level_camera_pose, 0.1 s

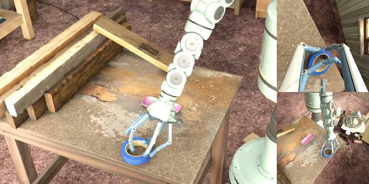R -50 1042 1017, -42 85 -32, -87 -28 40, 111, tips 0 -25 191, 23 -8 191, 26 36 192, -69 94 184, 33 11 144. Camera 1086, -4 61 79, 100 7 0
R487761504458585468413472540111t500500500i500500500m500500500r500500500l500500500

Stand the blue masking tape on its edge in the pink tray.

R486764504458585468413471540111i501500501
